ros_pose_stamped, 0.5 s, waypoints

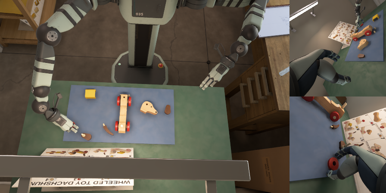R 601 -362 19, -1 0 -100, 61 79 -1, 50, tips 13 8 104, 20 71 106, 6 71 105, -8 34 55. L 420 284 187, 26 -23 -94, -72 60 -35, 62, tips 13 -2 105, 20 -77 105, 5 -76 105, -8 -34 55. Base. Camera 795 -55 1065, -32 6 -95, -1 100 6
right_pose: {position: {x: 0.6012, y: -0.3625, z: 0.0192}, orientation: {x: -0.322, y: -0.947, z: 0.002, w: 0.004}}
right_gripper: {position: 0.0501}
right_thumb: {thumb_x: 0.0129, thumb_y: 0.0084, thumb_z: 0.1044}
right_index: {index_x: 0.0204, index_y: 0.0708, index_z: 0.1057}
right_middle: {middle_x: 0.0056, middle_y: 0.0712, middle_z: 0.1053}
right_ring: {ring_x: -0.0084, ring_y: 0.0340, ring_z: 0.0554}
left_pose: {position: {x: 0.4203, y: 0.2835, z: 0.1870}, orientation: {x: -0.417, y: 0.892, z: -0.161, w: 0.069}}
left_gripper: {position: 0.0619}
left_thumb: {thumb_x: 0.0126, thumb_y: -0.0018, thumb_z: 0.1045}
left_index: {index_x: 0.0202, index_y: -0.0765, index_z: 0.1054}
left_middle: {middle_x: 0.0053, middle_y: -0.0762, middle_z: 0.1051}
left_ring: {ring_x: -0.0084, ring_y: -0.0340, ring_z: 0.0552}
base: {forward: 0.0000, left: 0.0000, turn_left: 0.000}

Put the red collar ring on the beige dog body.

right_pose: {position: {x: 0.6014, y: -0.3621, z: 0.0196}, orientation: {x: -0.322, y: -0.947, z: 0.002, w: 0.004}}
right_gripper: {position: 0.0376}
right_thumb: {thumb_x: 0.0130, thumb_y: 0.0153, thumb_z: 0.1044}
right_index: {index_x: 0.0204, index_y: 0.0647, index_z: 0.1057}
right_middle: {middle_x: 0.0056, middle_y: 0.0635, middle_z: 0.1054}
left_pose: {position: {x: 0.4203, y: 0.2837, z: 0.1870}, orientation: {x: -0.417, y: 0.892, z: -0.162, w: 0.069}}
left_gripper: {position: 0.0622}
left_thumb: {thumb_x: 0.0126, thumb_y: -0.0022, thumb_z: 0.1045}
left_index: {index_x: 0.0202, index_y: -0.0767, index_z: 0.1053}
left_middle: {middle_x: 0.0053, middle_y: -0.0764, middle_z: 0.1051}
left_ring: {ring_x: -0.0083, ring_y: -0.0341, ring_z: 0.0546}
base: {forward: 0.0000, left: -0.0002, turn_left: 0.000}
